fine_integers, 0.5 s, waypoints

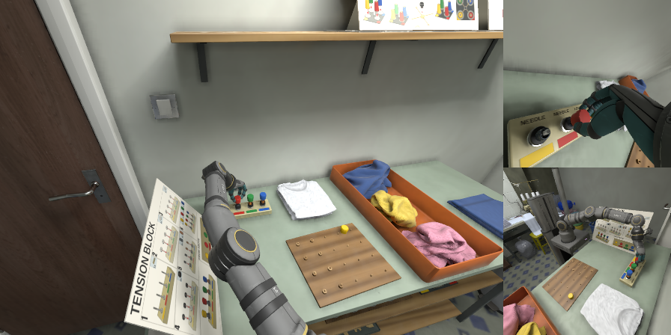R 673 18 892, 0 0 -100, 52 -86 0, 20, tips 12 23 104, 21 55 105, 5 56 106. Base. Camera 26 135 1482, 80 -22 -56, -27 -96 0
67290,1752,89172,30262,8409,53,2028,1241,2275,10443,2068,5527,10547,456,5599,10550,0,0,0

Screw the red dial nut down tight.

67298,1727,89205,28241,13716,41,2379,1264,2021,10448,2073,5653,10541,456,5712,10551,3,6,1
